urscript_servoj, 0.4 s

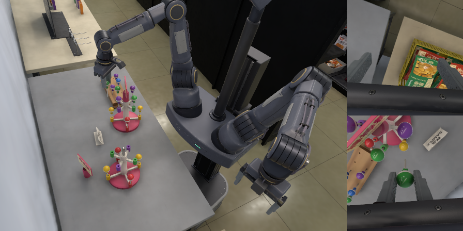R joints -30 12 -56 98 -10 67 43, 391 -390 283, 0 -2 -100, 90 43 -1, 27. L joints -8 3 -23 83 -18 89 -16, 380 402 394, 0 0 -100, 0 100 0, 110. Torso joints 555. Base. Camera 857 428 1068, -54 -44 -72, -73 67 13
servoj([-0.5249, 0.2095, -0.9710, 1.7096, -0.1769, 1.1611, 0.7582]) # right
rq_move(191) # right
servoj([-0.1328, 0.0571, -0.4079, 1.4402, -0.3157, 1.5523, -0.2828]) # left
rq_move(0) # left
set_torso([0.555])
set_base([0.000, 0.000, 0.0000])

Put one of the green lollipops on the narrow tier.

servoj([-0.6074, 0.3720, -0.8815, 1.6210, -0.0842, 1.1834, 0.9237]) # right
rq_move(203) # right
servoj([-0.1328, 0.0560, -0.4079, 1.4401, -0.3155, 1.5534, -0.2832]) # left
set_base([0.000, 0.000, 0.0001])
